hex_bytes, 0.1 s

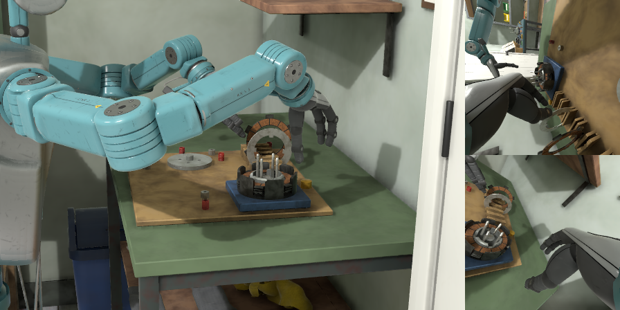R 152 404 1381, 11 99 13, 60 -17 78, 70, tips 15 4 124, 21 89 125, 4 89 125. L 21 448 1652, 63 76 12, -17 -2 99, 0, tips 15 -36 124, 16 -59 126, 6 -43 74. Base. Camera 561, 0 29 96, 100 -1 0

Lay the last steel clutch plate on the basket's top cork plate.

80080080080080080043C800800800800800800800800800800800800800800800FED800800800800800800800800800800800800
